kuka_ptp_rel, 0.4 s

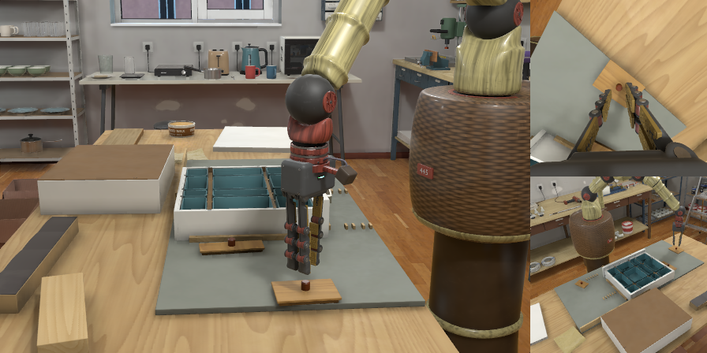R joints -25 50 28 59 0 42 91, 680 304 85, 0 0 -100, 91 42 0, 29. Torso joints 364. Base. Camera 1141 1200 509, -38 -89 -27, -92 39 0

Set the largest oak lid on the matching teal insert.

PTP_REL {A1 -0.02, A2 0.27, A3 -0.07, A4 -0.22, A5 -0.02, A6 0.03, A7 0.03}
